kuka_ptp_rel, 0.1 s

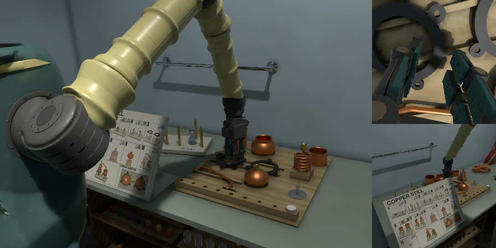R joints 126 2 5 96 -11 -31 37, 783 -199 815, -1 0 -100, -45 -90 0, 38. Torso joints 621. Camera -267 -781 1397, 74 58 -34, 60 -80 -6

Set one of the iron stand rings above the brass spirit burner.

PTP_REL {A1 -0.62, A2 -0.12, A3 -0.05, A4 -0.19, A5 0.04, A6 0.43, A7 0.02}
